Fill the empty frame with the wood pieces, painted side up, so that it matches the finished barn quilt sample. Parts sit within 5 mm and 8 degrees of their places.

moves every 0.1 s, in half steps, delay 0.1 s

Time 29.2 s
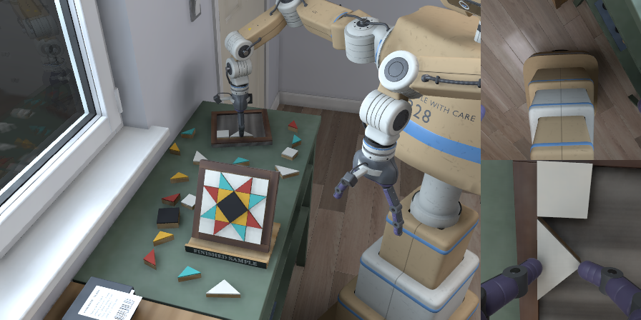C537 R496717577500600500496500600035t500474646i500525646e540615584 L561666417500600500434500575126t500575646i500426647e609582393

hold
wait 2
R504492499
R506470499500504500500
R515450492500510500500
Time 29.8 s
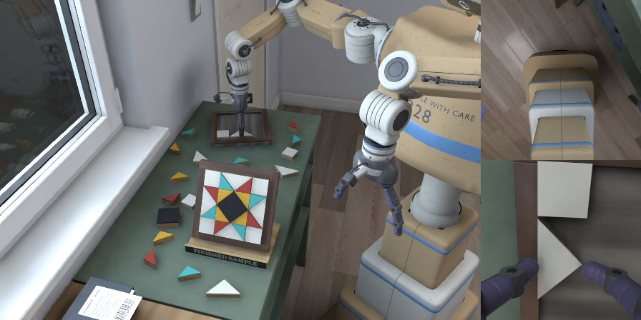C537 R496716577500600500496500600037t500473646i500526646e541615584 L561666417500600500434500575126t500575646i500426647e609582393

R550450470500526500500
R589460446500544500500e563494531
R611478432500552500500e563504525
R616498429500552498500e549504519
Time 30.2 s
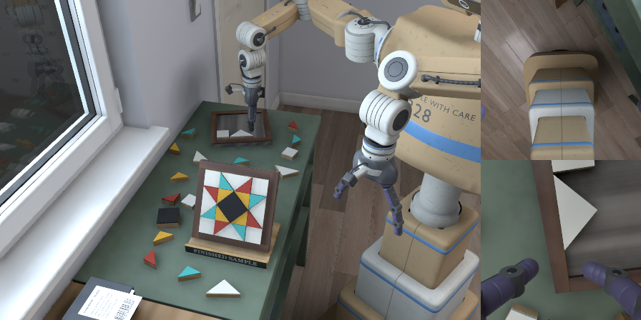C537 R509707569499600500520500598037t500473646i500526646e551612589 L561666417500600500434500575126t500575646i500426647e609582393

R611514432498548498500
R603520435498544498500
R581522451498530498500
R556516467498518498500
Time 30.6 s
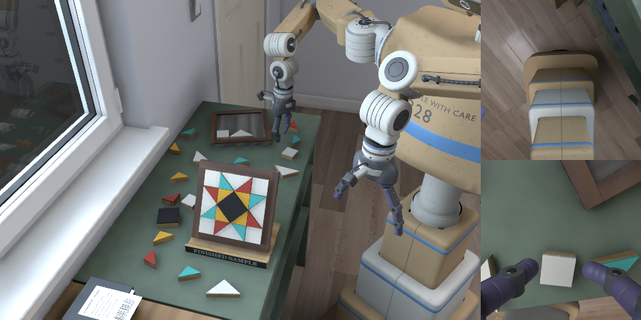C537 R532711555499600501551500586037t500473646i500526646e558613592 L561666417500600500434500575126t500575646i500426647e609582393

R530508483
hold
hold
hold
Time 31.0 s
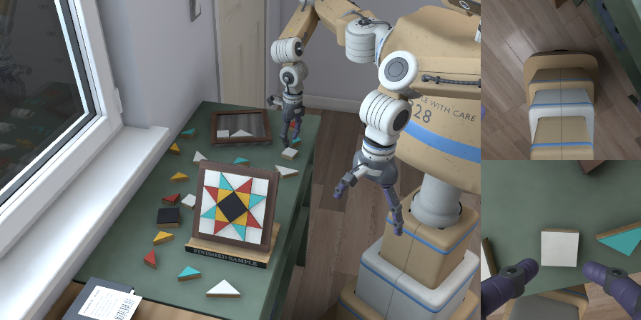C537 R537713552500600500556500583037t500473646i500526646e558613592 L561666417500600500434500575126t500575646i500426647e609582393

hold
hold
R502498500
hold
R502498500
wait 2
R502512500e494512499
R502526500e488518498
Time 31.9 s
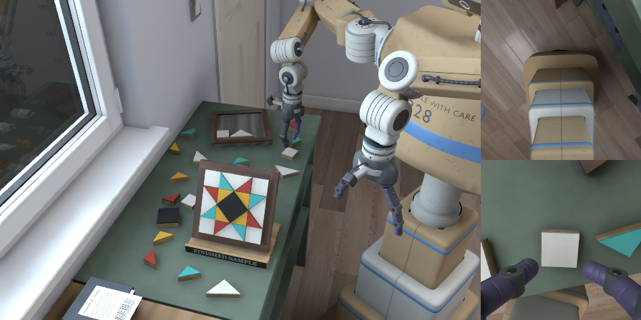C537 R536713552500600500555500583037t500473646i500526646e558613592 L561666417500600500434500575126t500575646i500426647e609582393

R502532500e485516496
R502530498e483514497
R502522500
R502512500
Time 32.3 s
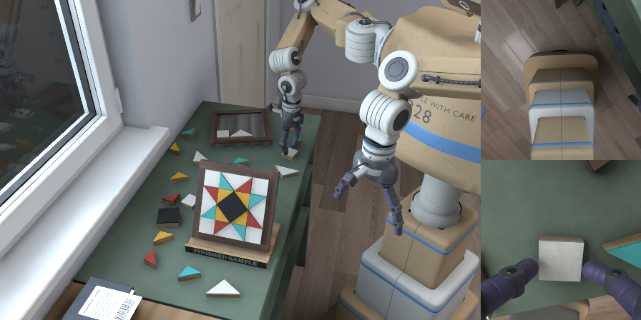C537 R536720552500600500555500583037t500473646i500526646e555617591 L561666417500600500434500575126t500575646i500426647e609582393

hold
hold
hold
Rt500505500i500496500
hold
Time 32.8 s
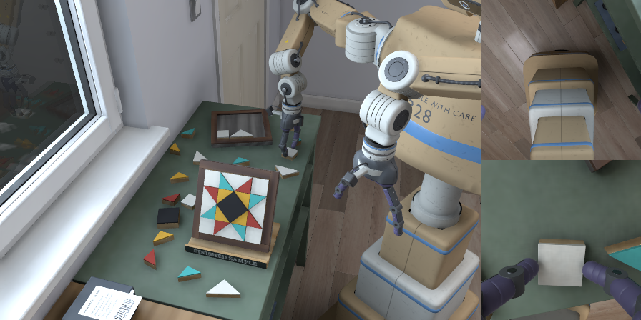C537 R536722552500600500555500583037t500473646i500526646e554617590 L561666417500600500434500575126t500575646i500426647e609582393

Rt500505500i500496500
Rt500505500i500496500
Rt500505500i500496500
Rt500505500i500495500
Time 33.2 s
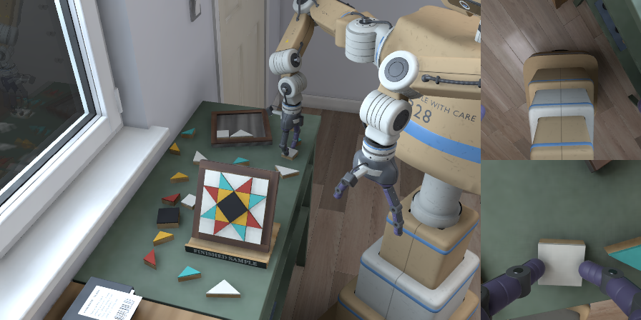C537 R536722552500600500555500583026t500480646i500522646e554617590 L561666417500600500434500575126t500575646i500426647e609582393

Rt500505500
Rt500501500i500499500
Rt500505498i500492498
Rt500510496i500484495
Rt500514494i500480492
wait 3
R504498499
R504496499
R502484500
R502464500500502500500
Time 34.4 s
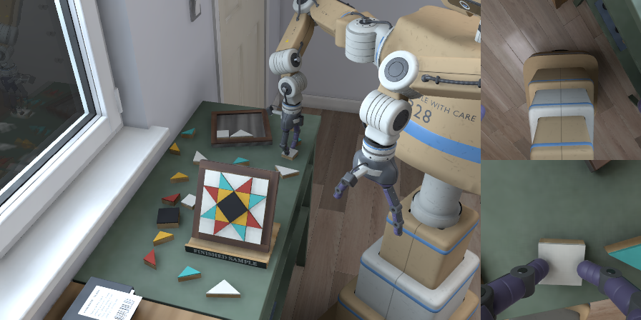C537 R536721552500600500555500583023t500482646i500522647e554617590 L561666417500600500434500575126t500575646i500426647e609582393

R492446511500518500500
R473432533500544500500
R452440556500566500500e533484507
R434468571500578500500e515498504
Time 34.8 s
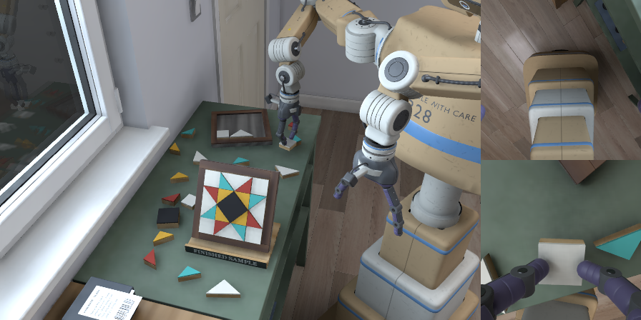C537 R533711555500600500568500573023t500482646i500522647e560613592 L561666417500600500434500575126t500575646i500426647e609582393

R425492579500582500500e490504498
R427506578502576500500e473508494
R440514566502562500500e471514494
R459516547502540502500
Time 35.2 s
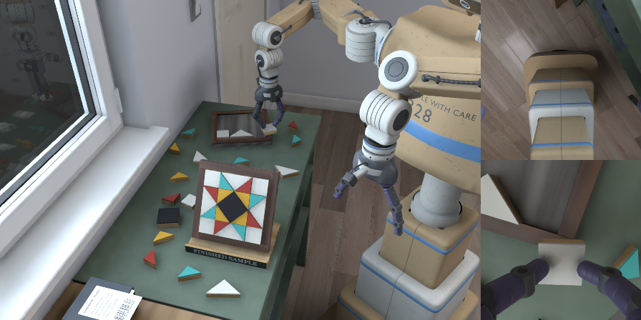C537 R518708571501600499597500524023t500482646i500522647e560613592 L561666417500600500434500575126t500575646i500426647e609582393

R476510528502522502500
R494502511
hold
hold
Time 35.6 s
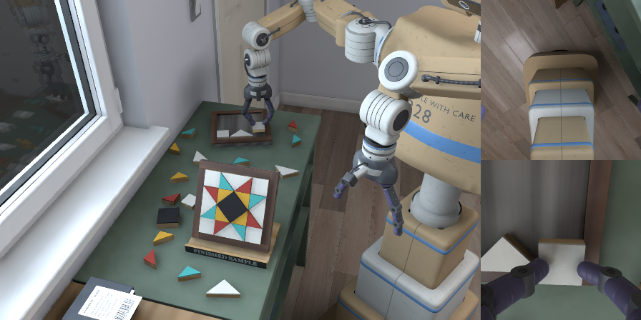C537 R511711578501600500600499504023t500482646i500522647e556615591 L561666417500600500434500575126t500575646i500426647e609582393

hold
R502502500500500502500
R502508502
R502512502
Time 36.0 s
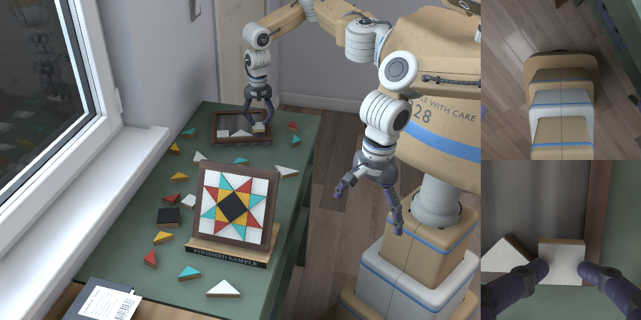C537 R511712578500600500600500504023t500482646i500522647e556615591 L561666417500600500434500575126t500575646i500426647e609582393

R504514499
R504514499
R502514500
R504510497
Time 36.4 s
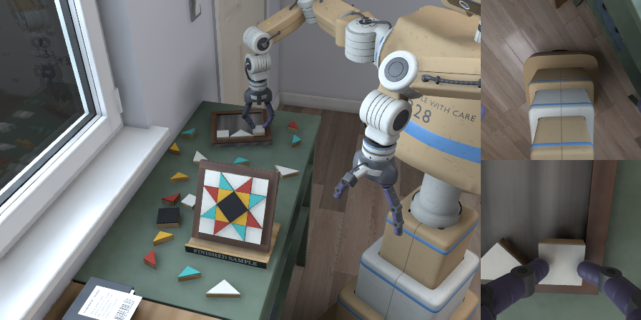C537 R511715579500600500600500504023t500482646i500522647e555616591 L561666417500600500434500575126t500575646i500426647e609582393

R505502495
R507498493
R507498493
hold
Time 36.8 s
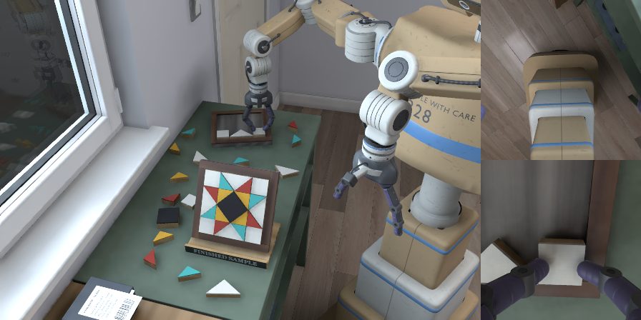C537 R512717578500600500600500504023t500482646i500522647e555616591 L561666417500600500434500575126t500575646i500426647e609582393

R504500499
hold
hold
Rt500513495
Rt500508496i500486495
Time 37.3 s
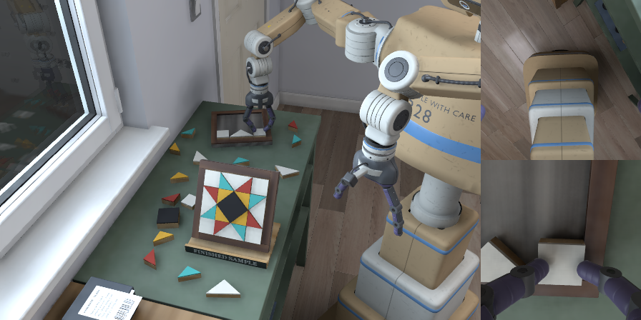C537 R512717577500600500600500504024t500482646i500521647e555616591 L561666417500600500434500575126t500575646i500426647e609582393

Rt500499499i500496498
Rt500493500i500504500
Rt500492500i500505500
Rt500492501i500507501
Rt500495500i500504500
Rt500499500i500501500
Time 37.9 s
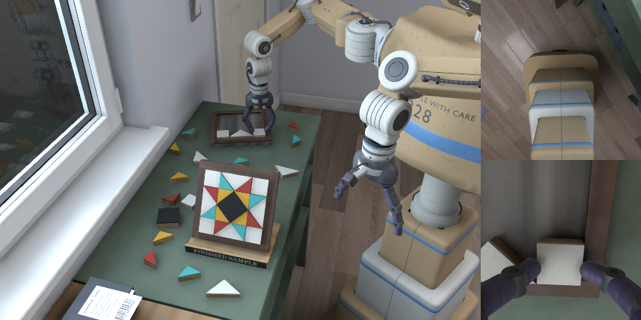C537 R512718577500600500600500504035t500474646i500525646e555616591 L561666417500600500434500575126t500575646i500426647e609582393

Rt500501500
hold
R504492499
R506468499500502500500
R515448496500506500500
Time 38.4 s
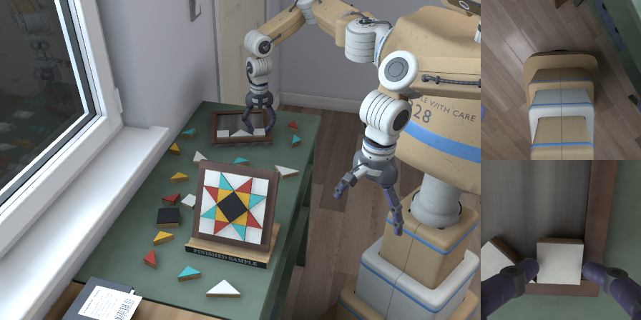C537 R512716577500600500600500504036t500473646i500526646e555616591 L561666417500600500434500575126t500575646i500426647e609582393

R558450485500516500500e555490514
R601464474500528500500e579480516
R623486469500532500500e580474510
R622506467498530498500e576484504
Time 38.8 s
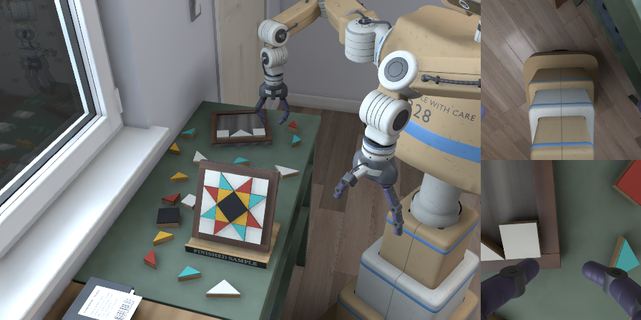C537 R526708574499600501599501489036t500473646i500526646e567612593 L561666417500600500434500575126t500575646i500426647e609582393

R595516473498522498500e561502503
R562518482498512498500
R533512491
R512502496
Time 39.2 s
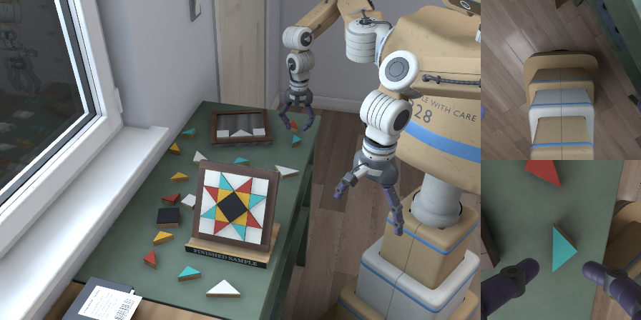C537 R544712569499600500597501476036t500473646i500526646e580611594 L561666417500600500434500575126t500575646i500426647e609582394

hold
R502496500500502500500
hold
R504498499500500500500
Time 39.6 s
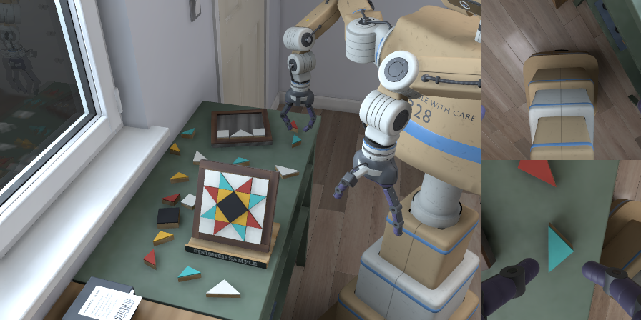C537 R544712569500600500597500475036t500473646i500526646e581611594 L561666417500600500434500575126t500575646i500426647e609582393

R504500499t500505500i500495500
R502512500500498500500
R500524500500496500500t500505500
R502530498
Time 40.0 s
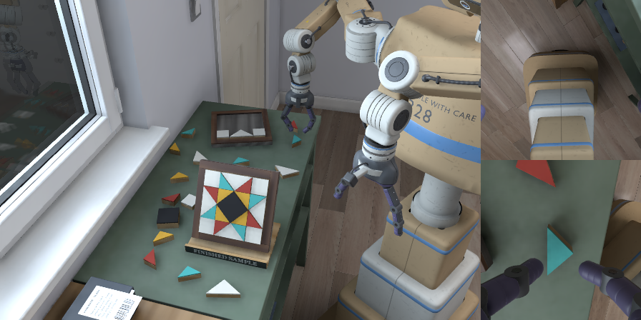C537 R544714569500600500597500476028t500478646i500522646e580612594 L561666417500600500434500575126t500575646i500426647e609582393

R502532498t500506498i500492498
R502524500t500503499i500496499
R504512499t500507498i500490497
R502504500t500497501i500503501
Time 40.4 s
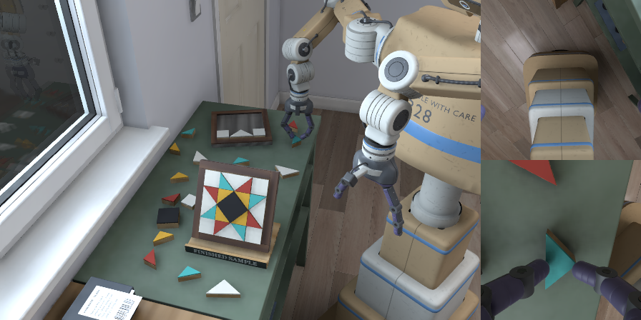C537 R544720568500600500597500477018t500482645i500517645e578617594 L561666417500600500434500575126t500575646i500426647e609582393

Rt500497501
hold
Rt500497501
Rt500498501
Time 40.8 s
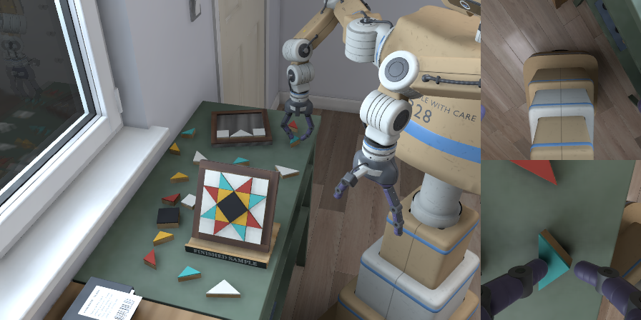C537 R544721568500600500597500477022t500481646i500519646e578617594 L561666417500600500434500575126t500575646i500426647e609582393

Rt500498501
hold
hold
hold
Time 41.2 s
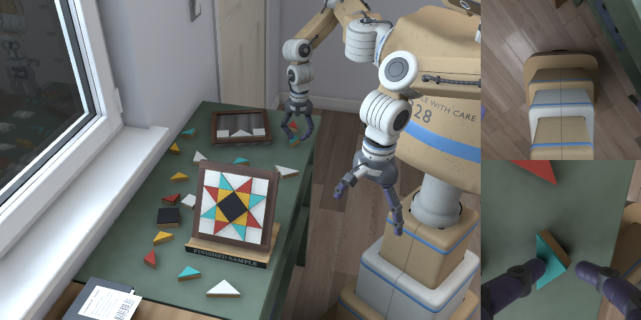C537 R544721568500600500597500477025t500479646i500520646e578617594 L561666417500600500434500575126t500575646i500426647e609582393

Rt500506500i500496501
hold
Rt500506500i500495500
Rt500505500i500494500
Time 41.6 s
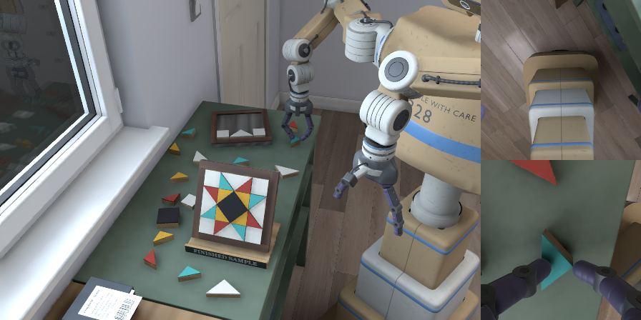C537 R544721568500600500597500477016t500484646i500517647e578617594 L561666417500600500434500575126t500575646i500426647e609582393

R504498499500498500500t500505500i500494500
Rt500506500i500494500
R504500499500500500500t500501499i500493499
Ri500493499
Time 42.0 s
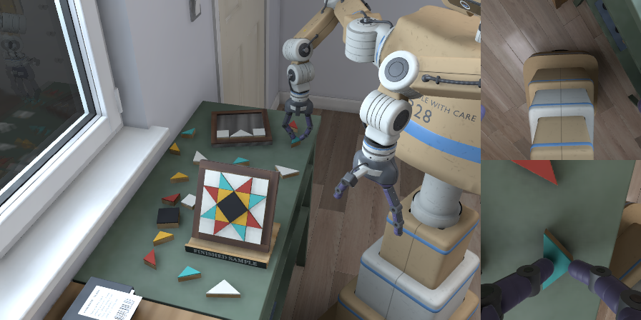C537 R544720568500600500598500478011t500486647i500514648e578617594 L561666417500600500434500575126t500575646i500426647e609582393

Rt500506498i500494498
Rt500512496i500488495
R500500500t500517494i500481491
Rt500518492i500479489
hold
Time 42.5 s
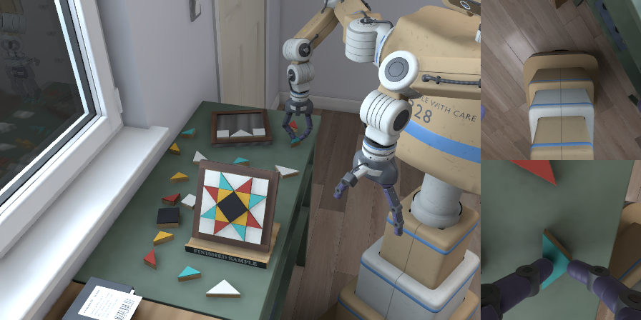C537 R544720568500600500597500478011t500485647i500513648e578617594 L561666417500600500434500575126t500575646i500426647e609582394

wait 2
R502498500
R502488500
R502464500500496500500
R488442504500484500500e504470499
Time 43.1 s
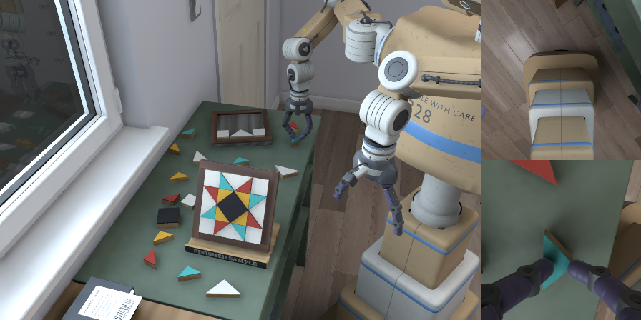C537 R544719568500600500598500478011t500486647i500514647e578616594 L561666417500600500434500575126t500575646i500426647e609582394

R454434515500456500500
R419440527500428500500
R394464533500414500500
R382488535500410500500
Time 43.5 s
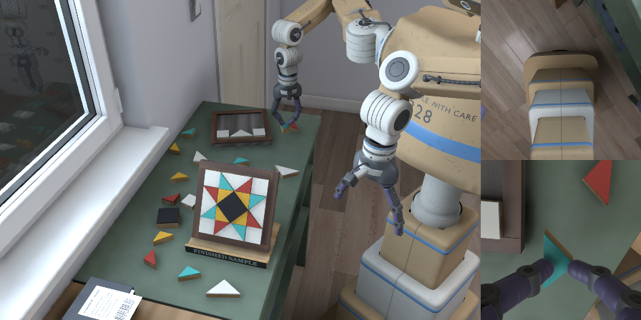C537 R532706573500600500599500517011t500486647i500514647e574609594 L561666417500600500434500575126t500575646i500426647e609583394

R384504536500414502500e404512481
R400514532500430502500e416516479
R423516524501450504500e434516480
R454512515503472504500
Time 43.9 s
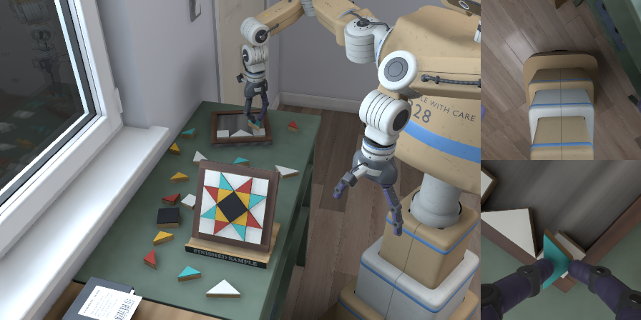C537 R508709580501600499574500568011t500486647i500514647e555610590 L561666417500600500434500575126t500575646i500426647e609582393

R481504507
hold
hold
hold
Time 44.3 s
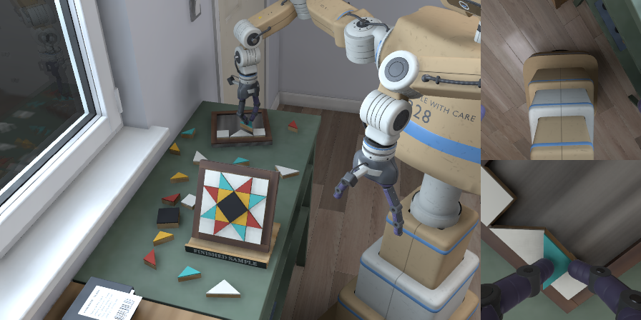C537 R504710581500600500568500573011t500486647i500514647e549611588 L561666417500600500434500575126t500575646i500426647e610582393

R504502501500498500500
R505506503500496500500
R505508503
R504508501
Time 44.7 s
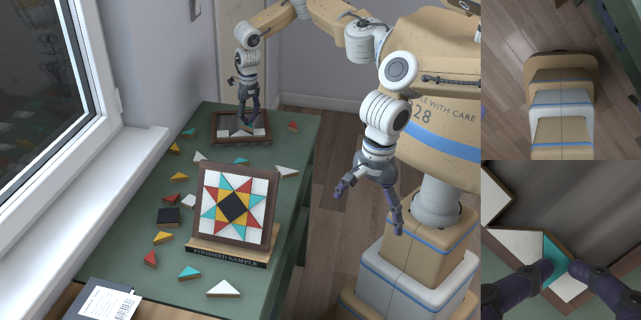C537 R504711582500600500567500574011t500486647i500514647e549611588 L561666417500600500434500575126t500575646i500426647e609582393

R504510497
R506512497
R505510493
R507508491
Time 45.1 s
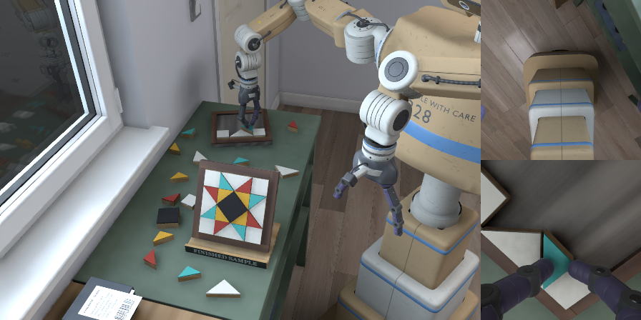C537 R504714581500600500567500574011t500486647i500514647e548612588 L561666417500600500434500575126t500575646i500426647e609582393

R507506493
R505504495
hold
R504498499
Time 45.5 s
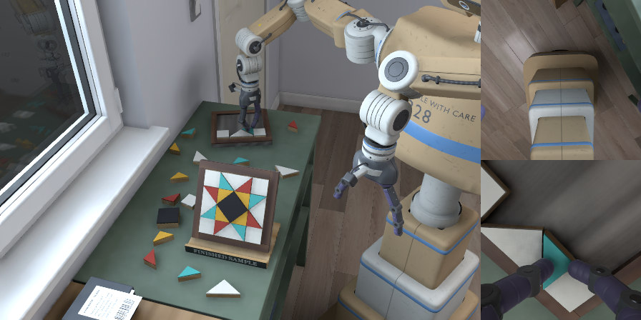C537 R505716580500600500567500574011t500486647i500514647e547612588 L561666417500600500434500575126t500575646i500426647e609582393

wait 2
Rt500515494i500480491
Rt500507496i500490495
Rt500497499i500502499
Rt500494499i500506499
Rt500493500i500507500
Rt500495500
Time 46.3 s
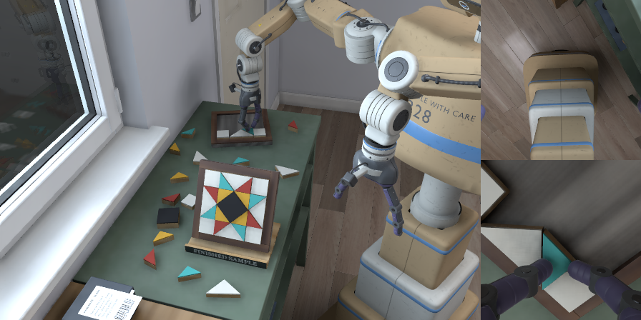C537 R505716580500600500567500574017t500482646i500516646e548612588 L561666417500600500434500575126t500575646i500426647e609582393

Rt500498500
Ri500501500
hold
hold
R504484499
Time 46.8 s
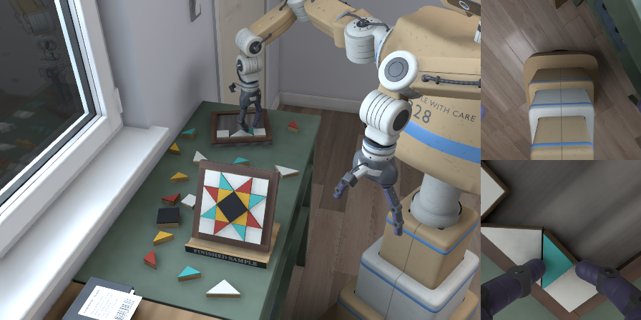C537 R505716580500600500567500574025t500479646i500520647e547612588 L561666417500600500434500575126t500575646i500426647e609582393

R505460495498498500500
R516448471497494496500
R534452432495486493500
R547466400492482489500e493504497
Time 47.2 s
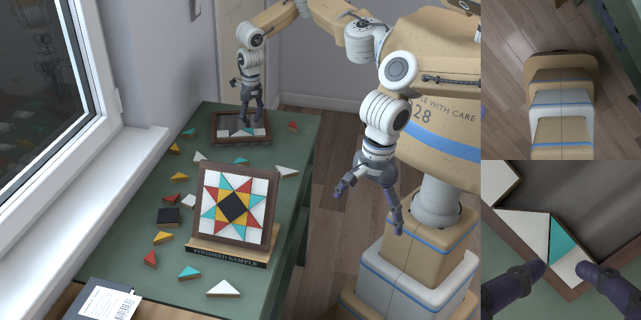C537 R507709575501600499564500577025t500479646i500520647e550610589 L561666417500600500434500575126t500575646i500426647e609582393

R553484384492482487500e479512493
R552500382492482487500e464518487
R556508380492480487500
R555516384492482487500
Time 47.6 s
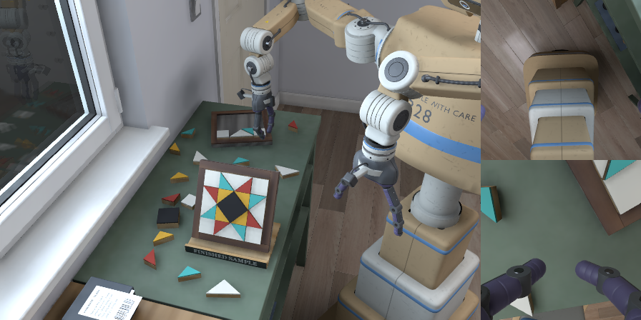C537 R518707551510599494553500585025t500479646i500520647e547612587 L561666417500600500434500575126t500575646i500426647e609582393

R552522393492484489500
R546522408494488491500
R532518434495492495500
R520510460495496497500
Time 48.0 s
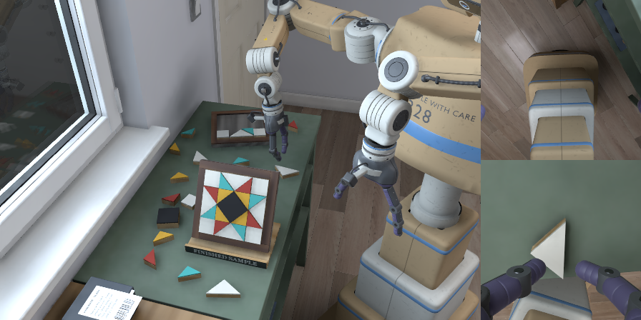C537 R528712530518598492543499590025t500479646i500520647e533616579 L561666417500600500434500575126t500575646i500426647e609582393

R512504484
hold
R502496500500500500500
hold
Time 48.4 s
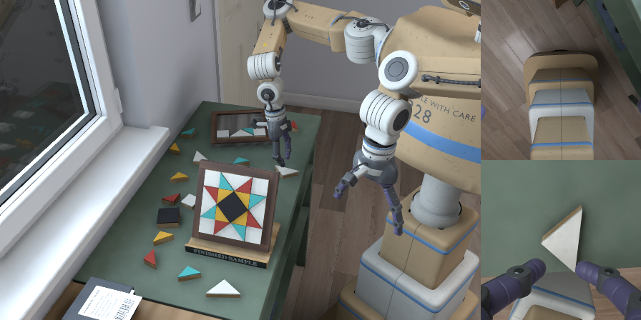C537 R529713526519598491542500591025t500479646i500520647e530618577 L561666417500600500434500575126t500575646i500426647e609582393

hold
R502512500t500494500i500506500
R502526500
R502532500
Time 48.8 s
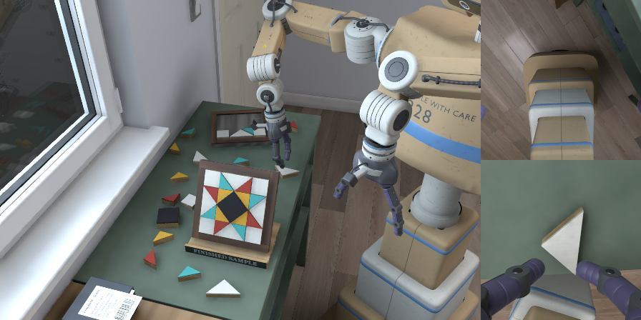C537 R529715526519598491542500591030t500476646i500522647e529618576 L561666417500600500434500575126t500575646i500426647e609582393

R502532500
R502522498
R502510500
R502504500
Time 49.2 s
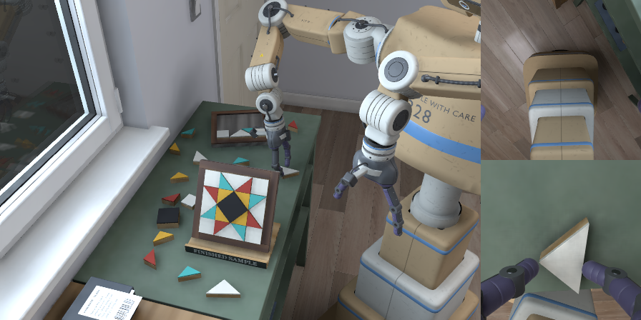C537 R529721526519598491542500591036t500473646i500526647e527620574 L561666417500600500434500575126t500575646i500426647e609582393

hold
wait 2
Rt500505500i500495500
hold
Rt500505500i500495500
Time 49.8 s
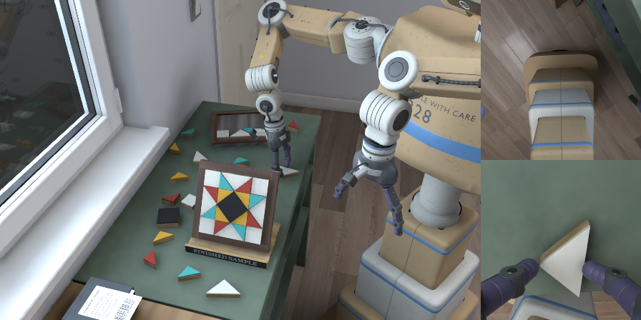C537 R529722526519598491542500591035t500474646i500526647e527620573 L561666417500600500434500575126t500575646i500426647e609582393

Rt500505500i500499500
Rt500505500
Rt500505500i500501500
Rt500505500
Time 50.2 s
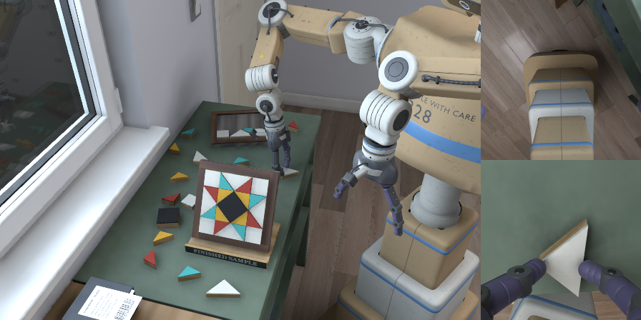C537 R529722526519598491542500591026t500480646i500523647e527620573 L561666417500600500434500575126t500575646i500426647e609582393

Rt500505500
R504498501t500503499i500494498
Rt500507497i500486496
Rt500511495i500480493
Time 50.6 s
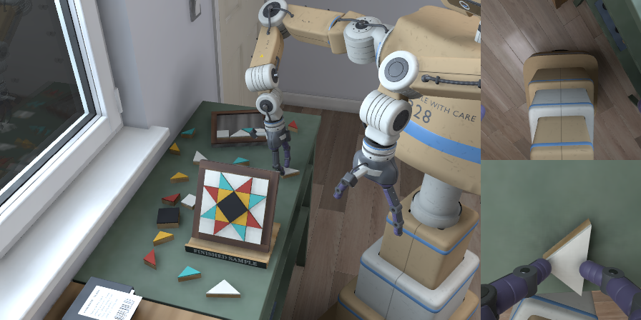C537 R529722526519598491542500591023t500483646i500523647e527620574 L561666417500600500434500575126t500575646i500426647e609582393

Rt500512495i500479493
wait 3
R502496500
R502482500
R502460500500502500500t500511496i500482494
